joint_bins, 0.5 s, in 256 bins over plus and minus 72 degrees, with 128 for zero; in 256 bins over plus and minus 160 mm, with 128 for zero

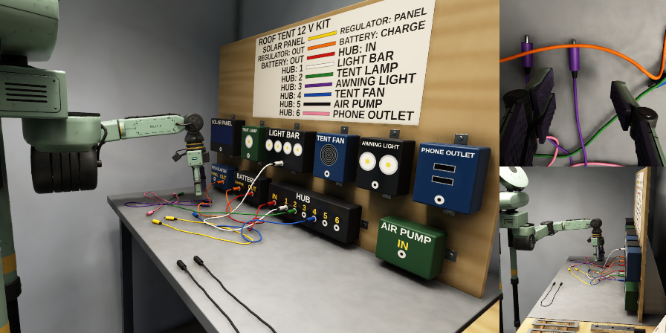R joints -85 94 82 97 -98 -91 19, 671 290 71, 10 -8 -99, -54 -84 1, 54. Torso joints 616. Base. Camera 172 -711 350, 58 80 -16, 81 -58 5

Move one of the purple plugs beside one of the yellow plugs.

129 128 128 126 129 128 130 114 128 128 128 128
